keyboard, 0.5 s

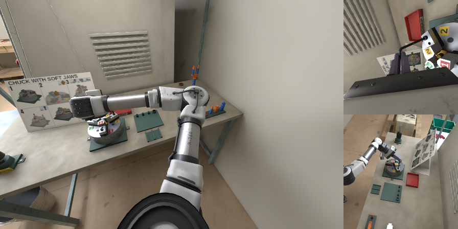R -346 342 476, -28 50 82, 14 87 -48, 5. Base. Camera 546, 0 67 74, 100 0 0

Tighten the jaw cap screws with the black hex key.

> r8 x5
